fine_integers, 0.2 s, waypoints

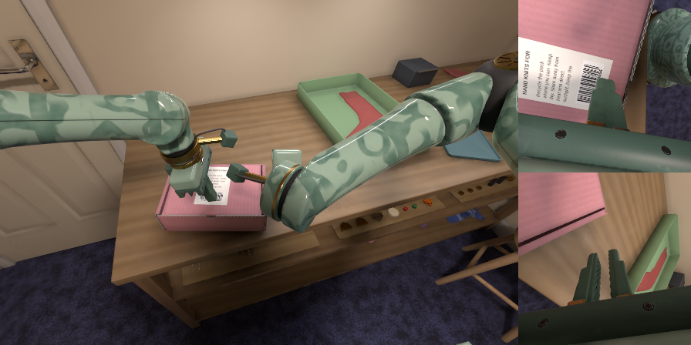R 482 -125 939, 73 -16 -66, 65 -13 75, 12. L 484 30 901, -4 -21 -98, -98 20 0, 0. Base. Head -11 48. Camera 164 -15 1320, 65 -13 -75, -19 -98 0
48164,-12546,93858,18574,15129,6779,1201,48367,3036,90100,18742,-23022,2081,0,0,0,0,-1930,8447

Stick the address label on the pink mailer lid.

47780,-16216,97363,20544,14010,6887,5201,49516,5574,94041,19378,-22590,2243,4000,6,1,5,-1928,8447
